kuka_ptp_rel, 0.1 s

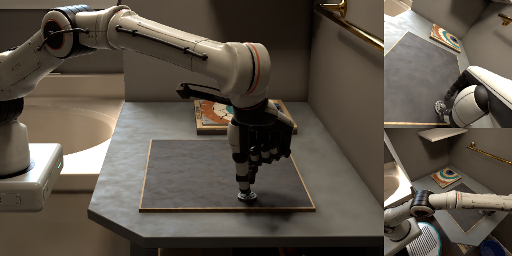R joints 38 50 48 -1 112 -143, 654 -304 54, 0 0 -100, 40 92 0, 10, tips 21 44 176, 22 88 178, 9 62 106, -15 57 94, -30 55 85. Torso joints 381. Base. Camera 520 -1418 535, 2 95 -32, 100 -2 0

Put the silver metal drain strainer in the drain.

PTP_REL {A1 0.02, A2 0.17, A3 0.32, A4 0.27, A5 -0.55, A6 -0.02}
GRIP(10.5)
